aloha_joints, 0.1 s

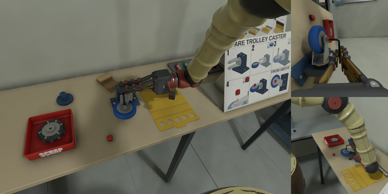R joints 15 36 53 67 -103 -90 113, 591 134 124, 5 99 -9, 0 9 100, 5. Torso joints 264. Base. Camera 131 202 562, 66 -23 -72, -26 -96 6
[0.255, 0.635, 0.926, 1.167, -1.799, -1.568, 1.966, 0.04, 0.264, 0.000, 0.000, 0.000]

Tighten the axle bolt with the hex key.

[0.255, 0.643, 0.926, 1.163, -1.799, -1.567, 1.963, 0.00, 0.264, 0.000, 0.000, 0.000]
